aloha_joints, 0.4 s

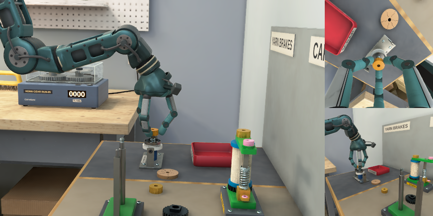R joints 28 12 96 10 -70 165, 473 -187 88, 0 0 -100, -97 22 0, 28, tips 0 -23 153, 19 11 152, -19 11 152. Torso joints 810. Camera 105 -1197 365, 36 91 -20, 93 -36 3
[0.485, 0.218, 1.672, 0.174, -1.214, 2.878, 0.19, 0.000, -0.023, 0.153, 0.019, 0.011, 0.152, -0.019, 0.011, 0.152, 0.810]

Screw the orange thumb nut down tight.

[0.571, 0.277, 1.587, 0.527, -1.405, 2.288, 0.23, 0.000, -0.025, 0.153, 0.021, 0.012, 0.152, -0.022, 0.012, 0.152, 0.810]
